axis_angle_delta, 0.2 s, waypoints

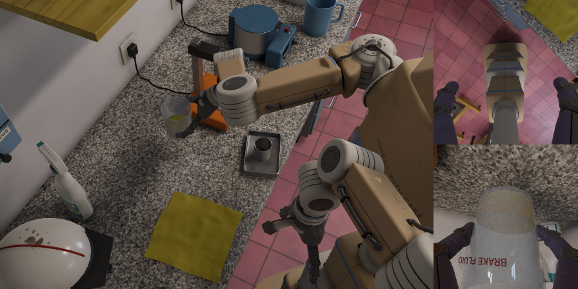R 409 -542 130, 68 -20 -70, 26 97 -2, 76, tips 0 -48 146, 0 45 147. L 284 -15 302, 0 0 -100, 0 -100 0, 126, tips 0 75 146, 0 -74 147. Camera 551 275 1150, -18 -56 -81, -95 31 0

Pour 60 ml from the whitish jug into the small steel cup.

right position: -2.2 0.3 -0.1; rotation: -0.08 0.01 1.00 9.1; gripper: 6.2; thumb: 0.0 2.2 -0.3; index: 0.0 -3.1 -0.5
left position: 0.0 0.0 0.0; rotation: -0.34 -0.94 0.01 0.1
